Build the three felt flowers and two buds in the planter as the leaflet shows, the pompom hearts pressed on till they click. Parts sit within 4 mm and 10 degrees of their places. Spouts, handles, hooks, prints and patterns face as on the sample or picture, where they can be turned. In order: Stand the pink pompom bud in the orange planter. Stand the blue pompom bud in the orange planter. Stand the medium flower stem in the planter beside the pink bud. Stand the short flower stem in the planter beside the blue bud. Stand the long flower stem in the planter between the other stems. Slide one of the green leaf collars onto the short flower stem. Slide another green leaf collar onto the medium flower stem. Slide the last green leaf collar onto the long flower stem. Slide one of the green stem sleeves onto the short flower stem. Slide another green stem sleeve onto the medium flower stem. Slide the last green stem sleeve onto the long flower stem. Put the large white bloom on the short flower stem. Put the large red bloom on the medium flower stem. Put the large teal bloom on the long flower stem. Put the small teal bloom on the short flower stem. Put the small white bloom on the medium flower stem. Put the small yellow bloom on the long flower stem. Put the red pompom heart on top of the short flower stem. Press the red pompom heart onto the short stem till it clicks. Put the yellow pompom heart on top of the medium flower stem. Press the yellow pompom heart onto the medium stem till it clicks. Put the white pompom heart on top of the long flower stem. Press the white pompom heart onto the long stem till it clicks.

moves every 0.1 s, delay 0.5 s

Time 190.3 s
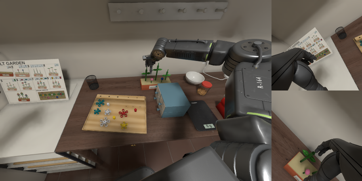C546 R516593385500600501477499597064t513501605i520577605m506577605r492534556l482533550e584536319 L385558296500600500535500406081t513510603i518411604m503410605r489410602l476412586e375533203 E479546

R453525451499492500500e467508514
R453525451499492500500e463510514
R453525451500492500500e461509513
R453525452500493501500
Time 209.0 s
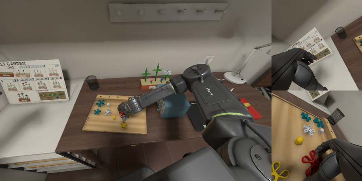C546 R479645336500600500428500569064t512501605i520577606m506578606r491534556l482533550e562564327 L384563295500600500535500406081t513510603i518411604m503410605r489410602l476412586e374537202 E479546

Rt500497500i500496500m500498500
Rt500501500i500499500r500500499l500500499
R501499500t500503500r500500498l500500498
Rt501505500m500498500r500500497
Rl501500498
Ri500498500r500501498l501501498
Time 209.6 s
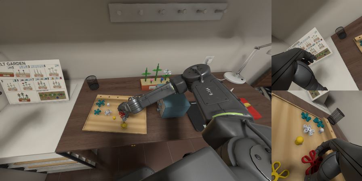C546 R479645336500600500428500569055t512506605i520573606m505574606r491534556l482533550e562564327 L384563295500600500535500406081t513510603i518411604m503410605r489410602l476412586e374537202 E479546

Rt500503500
Rm500497499r500501499
Rl500500499
R501496499t499504500r500500499
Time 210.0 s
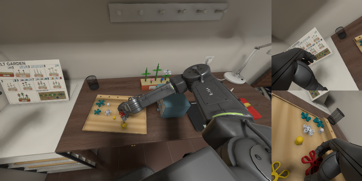C546 R479645336500600500428500569055t513506605i520574606m505573606r491533553l482533548e562564327 L384563295500600500535500406081t513510603i518411604m503410605r489410602l476412586e374537202 E479546

R501489500
R504479505e504483501
R509470514501500501500e513477499
R516464525502501502500e520471497
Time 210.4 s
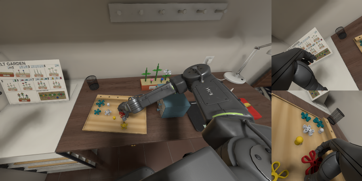C546 R479645336500600500428500569054t513506605i520573605m505572605r491534552l482534547e562564327 L384562295500600500535500406081t513510603i518411604m503410605r489410602l476412586e374537202 E479546

R523461536503501503500
R529460544504502504500
R531461549504502504500t501503500i500498500m500498500
R532461551504502504500t501504500
